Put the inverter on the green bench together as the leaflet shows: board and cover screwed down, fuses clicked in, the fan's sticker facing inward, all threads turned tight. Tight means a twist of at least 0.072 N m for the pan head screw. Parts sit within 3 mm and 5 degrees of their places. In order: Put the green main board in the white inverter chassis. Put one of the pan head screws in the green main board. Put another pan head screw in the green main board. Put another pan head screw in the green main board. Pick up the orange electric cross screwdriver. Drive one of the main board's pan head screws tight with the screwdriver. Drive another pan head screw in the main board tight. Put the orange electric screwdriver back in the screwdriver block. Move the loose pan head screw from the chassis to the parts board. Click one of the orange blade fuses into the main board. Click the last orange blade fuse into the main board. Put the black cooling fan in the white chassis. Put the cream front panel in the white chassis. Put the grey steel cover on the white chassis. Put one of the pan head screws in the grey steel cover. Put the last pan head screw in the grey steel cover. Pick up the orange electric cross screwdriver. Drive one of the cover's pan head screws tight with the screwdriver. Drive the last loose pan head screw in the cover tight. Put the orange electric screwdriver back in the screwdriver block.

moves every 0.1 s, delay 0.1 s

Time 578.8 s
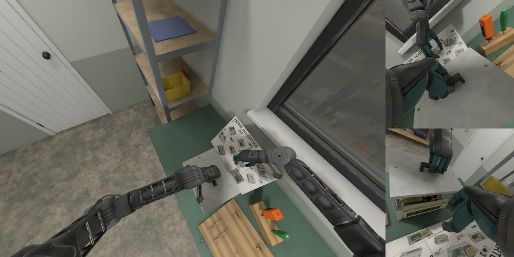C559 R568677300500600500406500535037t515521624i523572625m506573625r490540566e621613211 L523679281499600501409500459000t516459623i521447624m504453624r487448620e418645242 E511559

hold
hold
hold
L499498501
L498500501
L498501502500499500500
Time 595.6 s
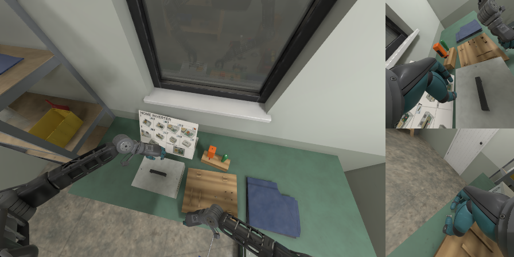C558 R503729234500600500401500483013t517527606i517566608m506543574r490540566e595639202 L450676309500600500401500483028t515475624i521432625m504432625r488431621e369606242 E511559

R498505502500498500500t501508497i501493497m500500498r500500498
R498505502t500499501i500499501m500500501r500500501
R499505502500499500500t500504499i500494499m500500498r500500498
R499506502500498500500t499496502i499503502m500500502r500500502
R498505502t500497502
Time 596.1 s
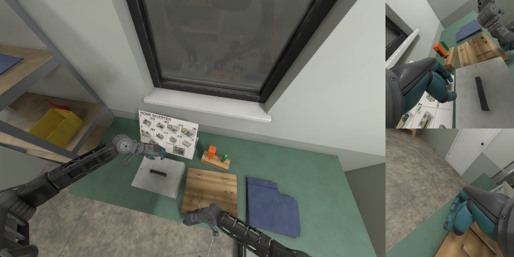C558 R502732234500600500402500481003t518534605i518560606m506543573r490540565e593640204 L450676309500600500401500483028t515475624i521432625m504432625r488431621e369606242 E511559

R498505501i499504502
R499505500500499500500
R500505500
R500504500
R500504499
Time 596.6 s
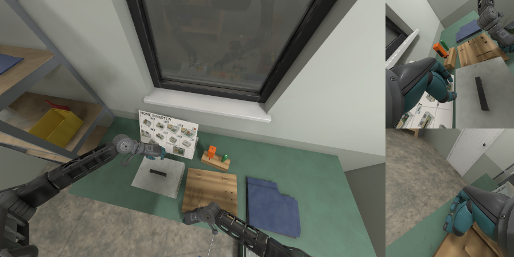C558 R501735235500600500402500478007t518531607i518563608m506543575r490540566e591641205 L450676309500600500401500483028t515475624i521432625m504432625r488431621e369606242 E511559

R500504499
R500504500
R500504500
R500500500
Ri500501501
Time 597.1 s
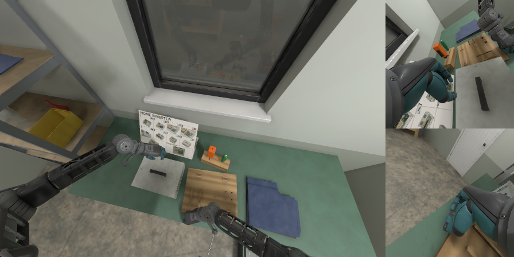C558 R501736235500600500402500478007t518531606i518562607m506543575r490540566e590641205 L450676309500600500401500483028t515475624i521432625m504432625r488431621e369606242 E511559

hold
R501500500
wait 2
Rt500505500i500495500
hold
Ri501495500
Ri501495500
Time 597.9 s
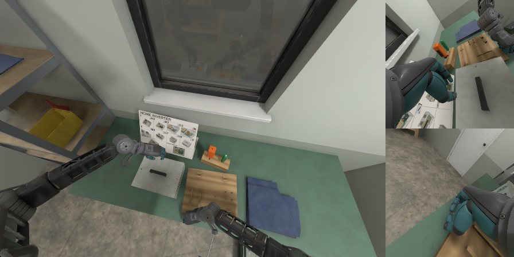C558 R501736235500600500402500478002t518534607i518560608m506543575r490540566e590641205 L450676309500600500401500483028t515475624i521432625m504432625r488431621e369606242 E511559

Rt500501500i501495500
Rt500499500i500495500
Rt500498500i500499500
Rt500502499i500498499m500500498r500500499
R500501500t500504498i500497498m500500497r500500497
